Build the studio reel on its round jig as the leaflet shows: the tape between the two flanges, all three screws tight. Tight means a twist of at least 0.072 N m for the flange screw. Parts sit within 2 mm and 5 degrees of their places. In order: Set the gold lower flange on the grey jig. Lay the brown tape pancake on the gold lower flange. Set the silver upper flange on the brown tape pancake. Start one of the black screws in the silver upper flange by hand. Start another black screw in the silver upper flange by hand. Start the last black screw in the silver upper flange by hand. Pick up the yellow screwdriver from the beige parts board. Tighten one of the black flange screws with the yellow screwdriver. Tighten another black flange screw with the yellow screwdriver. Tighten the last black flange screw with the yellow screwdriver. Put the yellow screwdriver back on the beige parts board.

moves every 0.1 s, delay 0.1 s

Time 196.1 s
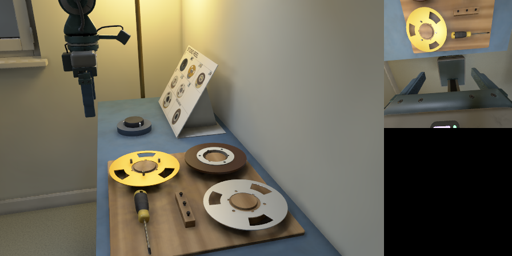C523 R443565430500600500525500403110e373457408

hold
R500497500
R500490500e500491500
R500482500e500482500
R500479500e501477501
R500483500e502481501
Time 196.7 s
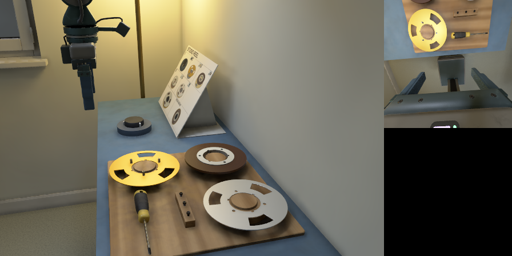C523 R443560430500600500525500403110e373454408

R500491500e501489500
hold
hold
R500499500
hold
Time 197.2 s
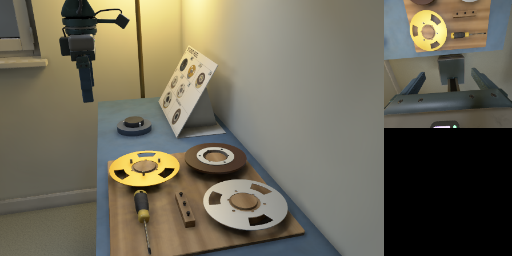C523 R443556430499600500525500403110e373449408

hold
B503500500
B513500500
B529500500
B545500500
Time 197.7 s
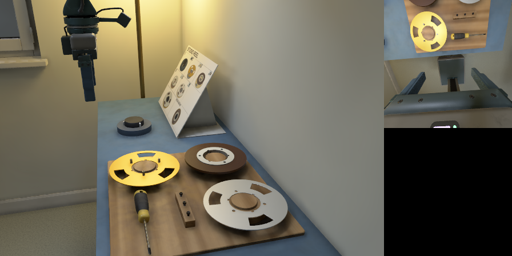C523 R445556430500600500525500403110e374449409

B553500500
B552500500
B543500500
B528500500
hold
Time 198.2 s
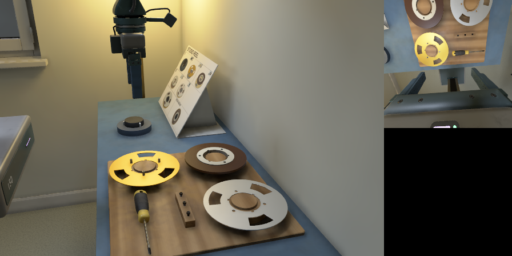C523 R469556437499600500525500403110e397449415

hold
hold
hold
hold
hold
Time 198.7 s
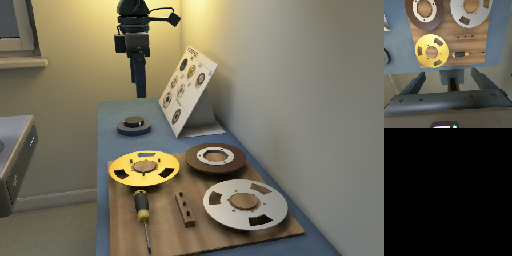C523 R470556437499600500525500403110e400449415

hold
hold
R501500504500503500500
R501500509500508500500
R501500518500515500500
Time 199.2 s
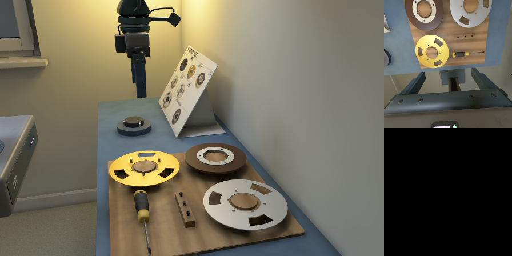C523 R470556438500600500522500402110e400449415

R502501525500521500496
R502507529500524500500
R502515528500523500500
R502530524501519500500
R502542518501516500500
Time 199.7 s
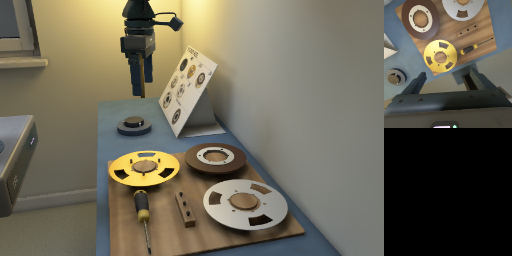C523 R471560450500600499486499401106e404451421

R502553514500512500500
R502557512500510499500
R501560511500509499500
R501559511501509500500
R501556510501509500500
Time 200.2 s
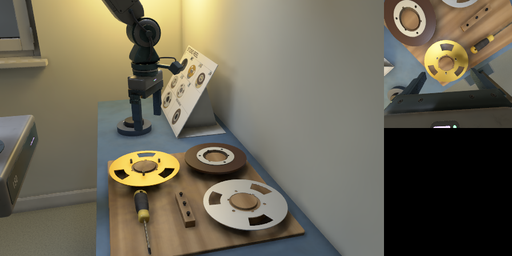C523 R472588457500600499466499406106e419459433

R501549509500508500500
R500536507500506499500
R500523505500504499500
R500511502
hold
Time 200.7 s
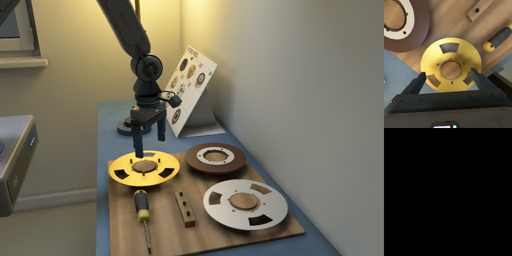C523 R472607461500600499456500410106e432471443

hold
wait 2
R500504498
R500509497
R500515495
R500518495
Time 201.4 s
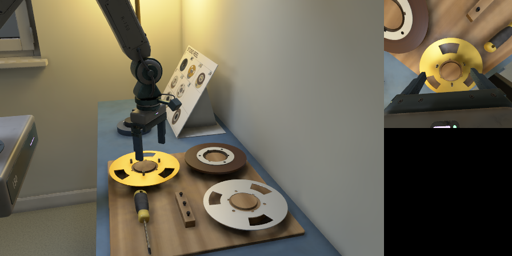C523 R472609460500600500456500410106e433473444

R499519494
R500517496
R500515498
R500512500
R500510500
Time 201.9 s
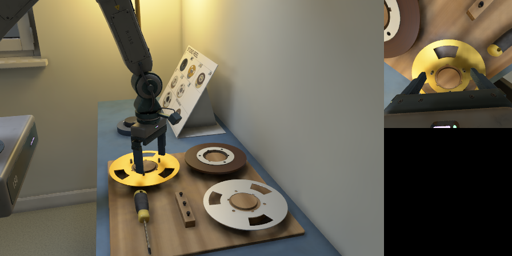C523 R472618458500600500456500410106e439478445

R500507500
hold
hold
hold
R500500499500500501460
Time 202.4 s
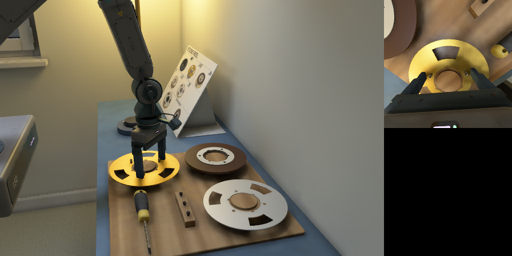C523 R472621458500600500456500410106e441480446

R500500499500500501460
R500500500500500500460
R500500500500500500490
R500500500500500500490
R500500500500500500490
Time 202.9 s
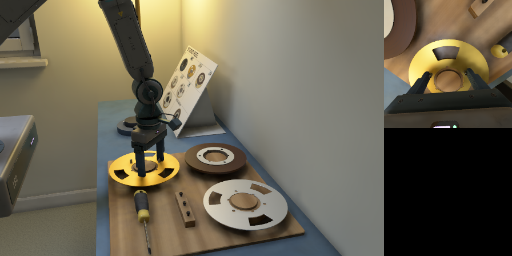C523 R472621458500600500456500410089e441480446

hold
R500500500
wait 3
R500496500
R500492501
R498484507500501500500
R495480514500502500500
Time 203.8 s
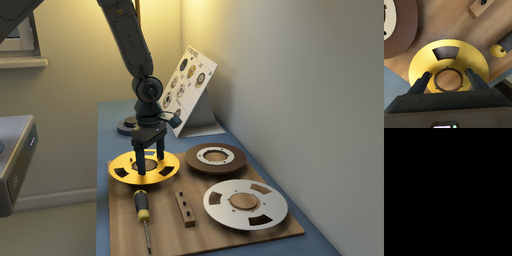C523 R472619458500600500456500410089e440479445

R492479527500503500500
R490483537500504500500
R488489546500505500500
R486495551500506500500
R485499552500506500500
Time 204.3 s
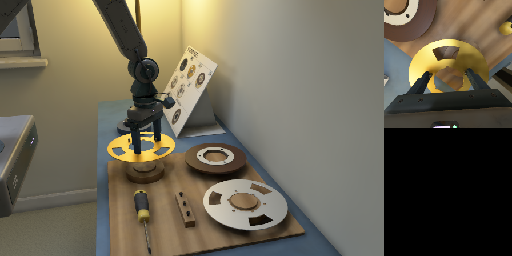C523 R467611475500600499450499413089e430475453

R485500553501506500500
R485499552501506500500
R484499552501506501500
R485499553500506500500
R486500552500506500500
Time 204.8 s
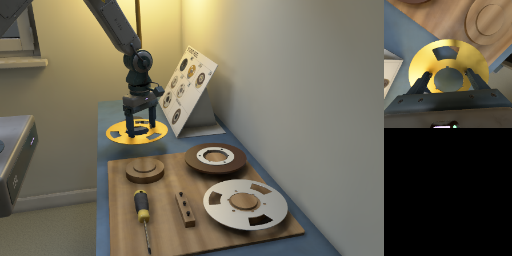C523 R460611501500600500441500419089e420480467

R485500552501506500500
R485499552501505500500
R485500552500505500500
R486502551500506500500
R487506545501505500500
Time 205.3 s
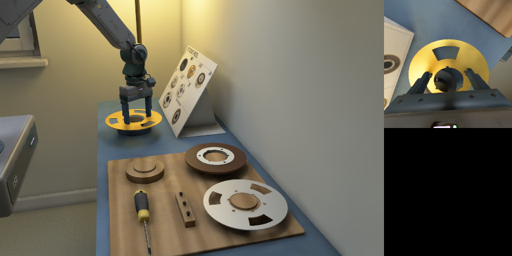C523 R453611528500600499433499426089e411490480

R490509537501504500500
R493509524501503500500
R497508514
R498504505
R499501501
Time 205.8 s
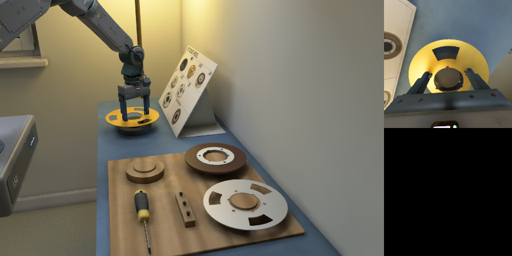C523 R449616542500600500429500430089e407500488

R500499500500500500500
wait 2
R501501499
R502502499
R504505499
R504507499
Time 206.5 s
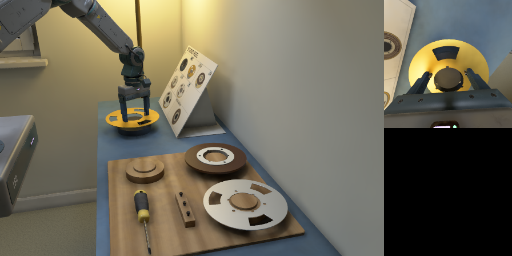C523 R449616542500600500429500430089e408501488

R502508499
R500509499
R500509500
R500510500
R500508500
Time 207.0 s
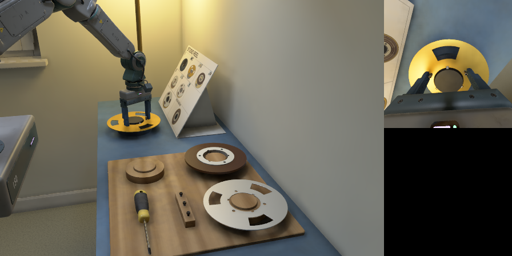C523 R450621542500600500429500430089e409504489

R500506499
hold
hold
R500501500500501500513
hold
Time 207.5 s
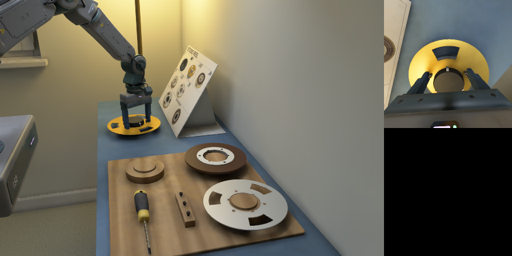C523 R450623542500600500429500430089e409506490

R500500500500500500500
hold
hold
hold
R500496500
R501491499
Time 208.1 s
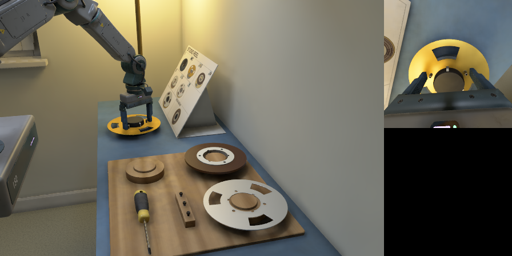C523 R450623542500600500429500430102e409506490

R503483495500499500500
R505477488500497500500
R511475476500494500500
R518478463500491500500
R524486451500489500500
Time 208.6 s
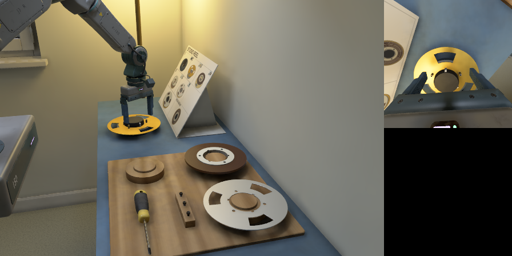C523 R453614535500600500433500426102e410498486

R527492445500487500500
R529497442500486500500
R533499444499486500506
R539500449499486500500
R546500456500486500500
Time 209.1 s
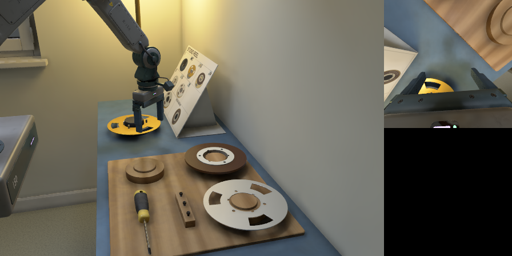C523 R468611508500600500452500412108e421486472

R552500462500486500500
R557500466500486500500
R558500468499485500500
R559500468500486500500
R559500469500486500500
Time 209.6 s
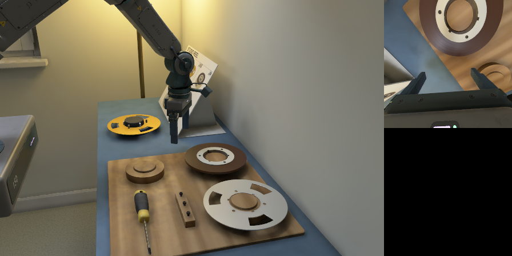C523 R495611490500600500475500403108e439489459

R558500469500486499500
R555500471500487499500
R549500474500488500500
R537501480500491500500
R523501487500494500500
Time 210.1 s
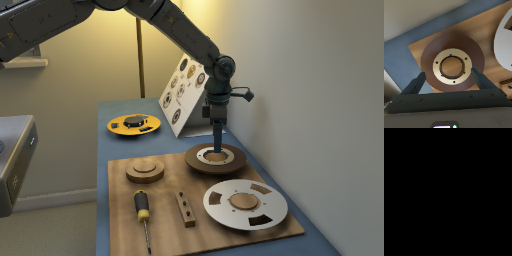C523 R522611475499600500498500400108e455500447

R510500495
hold
hold
hold
hold
R500504500
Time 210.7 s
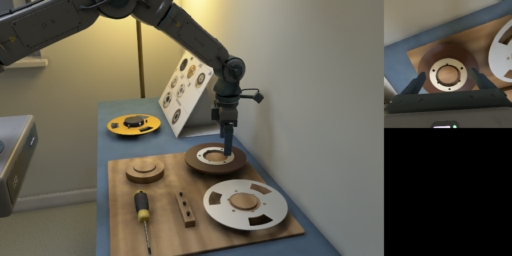C523 R526611473499600500501500400108e458504445

R500509500
R500514501
R500515501500500499500
R500515501
R500512500
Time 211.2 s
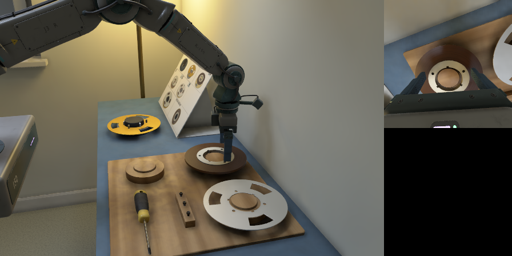C523 R526617474500600500501500400108e459508446

R500510500
R500507500
hold
R500501500
hold
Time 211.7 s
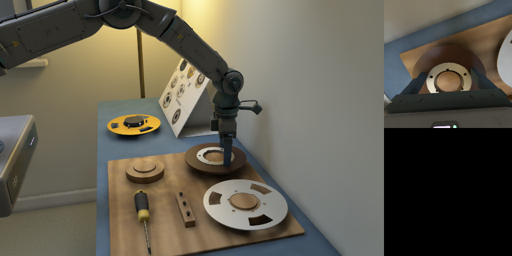C523 R526620474500600500501500400108e460510446

R500501500500500500460
R500501500500500500460
R500501500500500500490
R500501500500500500490
R500501499500500500490
hold
hold
R500501500
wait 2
R500497500
R498493501
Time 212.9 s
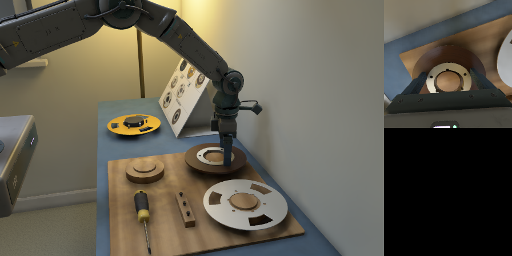C523 R526620473500600500501500400105e460510446

R493484503500502500500
R485478505500503500500
R474477510500506501500
R463481514500508501500
R455488518500510500500
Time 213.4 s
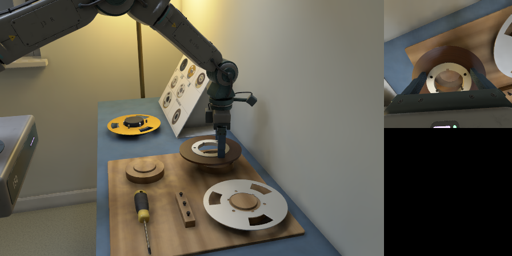C523 R520613475500600500497500400105e455501447

R450494519500511500500
R448498519500511501500
R448499519500511501500
R448500519500511501500
R448500520500512501500
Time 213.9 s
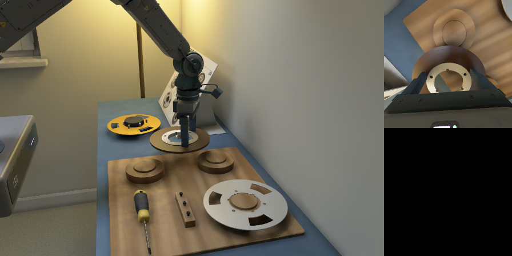C523 R493610486500600500476500403105e439486457

R449499520500511501500
R451499522500511500500
R455499526500511500500
R461499533500511501500
R470499541500511501500
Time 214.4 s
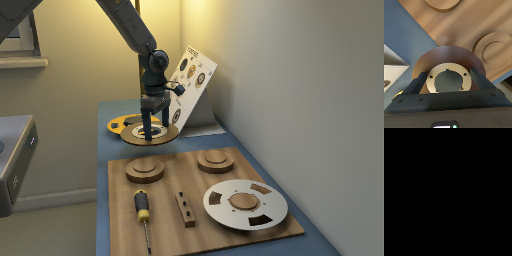C523 R471610496501600500459500409105e426482464

R476500547500512501500
R479500551501512500500
R480499551501511500500
R481500551501511500500
R481501550500511500500
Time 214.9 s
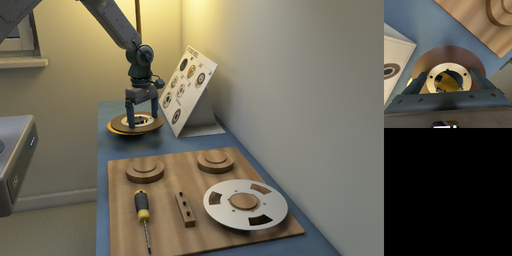C523 R459610519500600500441500419105e415487476

R483505545500510500500
R486508537501508500500
R491509524501506500500
R495507514
R498503505
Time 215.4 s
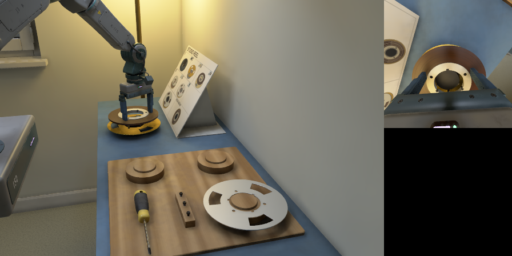C523 R451613539500600500429500430105e408498486

hold
hold
R500499500
hold
R500500500
R500501499
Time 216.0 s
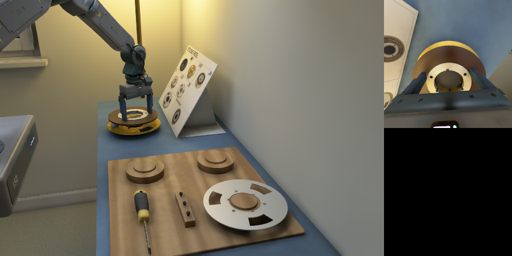C523 R451614541500600500428500430105e408500487

R501503499
R501505499
R501506500
R500507500
R500508500
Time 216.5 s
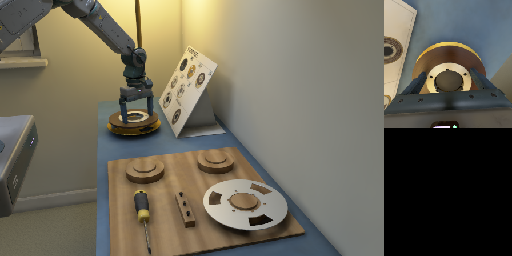C523 R451617541500600500429500430105e408501488

R500509499
R500508500
R500506500
R500503500
hold
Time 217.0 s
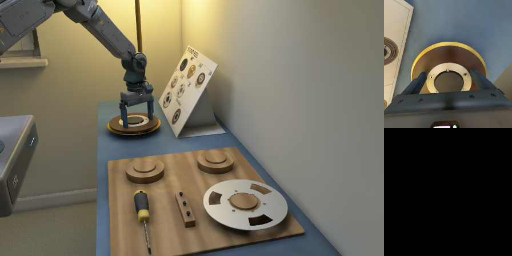C523 R451621541500600500429500430105e409504489

hold
R500501499500500500510
hold
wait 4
R500497500
R500492499
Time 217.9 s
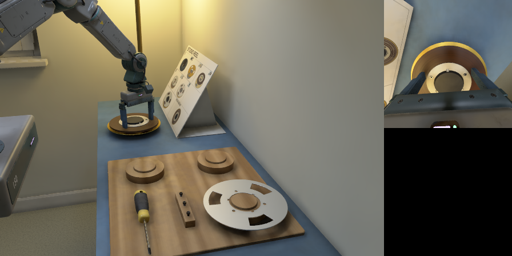C523 R451621541500600500428500430110e409504489

R502485495
R505479489501499500500
R511479476500497500500
R517483464500496500500
R522490452500494500500
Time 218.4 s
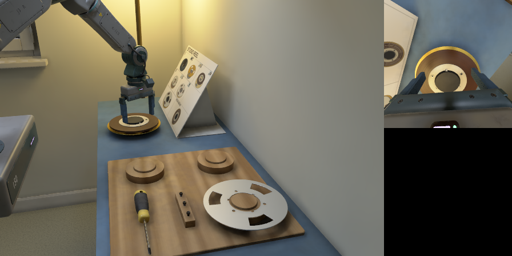C523 R453614536500600500430500429110e410497485

R526495445500493500500
R530499442500493500500
R532500443500493500500
R535500446499493500500
R539500448499493500497
